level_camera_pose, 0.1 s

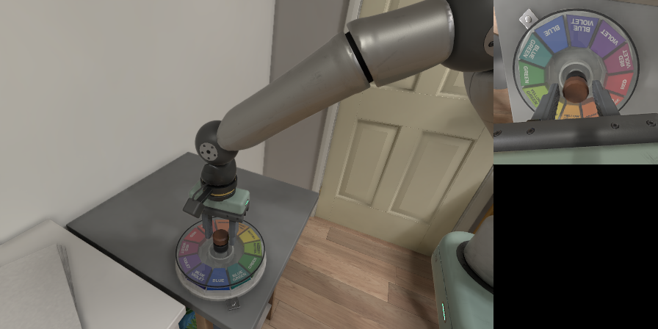R -45 409 386, 0 100 0, -95 0 31, 46. Base. Camera 1302, 1 51 86, 100 -3 0
R489602347500600500405500531046 B500500500

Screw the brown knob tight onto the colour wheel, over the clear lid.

R489602347501600500401501484046
